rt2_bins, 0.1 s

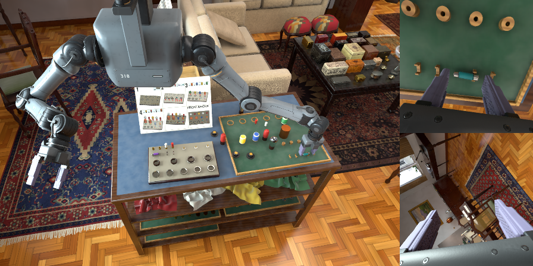R 525 -291 1206, 85 -22 -47, -37 38 -85, 94. L 119 807 861, 0 0 -100, -13 99 0, 57. Base. Camera 1020 235 2030, -66 0 -75, 0 100 0

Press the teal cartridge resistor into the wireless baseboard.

0 128 128 128 128 128 128 0 128 128 124 128 128 128 100 128 128 128
